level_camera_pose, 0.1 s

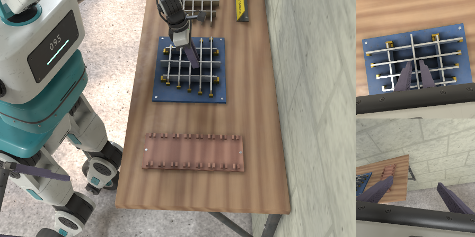R -281 845 413, 83 55 10, -14 38 -92, 128. L 41 1063 1092, 31 95 -2, -5 0 -100, 22. Base. Camera 1921, -2 79 62, 100 2 0
R430711353583555510486538408128 L510766523531595498495500400022 B500500500

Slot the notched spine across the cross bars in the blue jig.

L510764523
